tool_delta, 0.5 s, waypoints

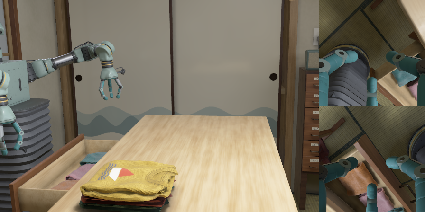R -535 391 1255, 8 99 -7, -23 9 97, 52, tips 0 -34 146, 30 17 147, -29 17 146. L -254 339 1943, 9 100 -2, 93 -9 -35, 52, tips 0 34 146, 29 -17 147, -30 -17 147. Base. Camera 1290, -1 20 98, 100 3 0

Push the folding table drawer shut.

R494499502500501500499t500499500i501500500m500500500 L502505505501500500501t500500500i500500500m500499500 B497500500
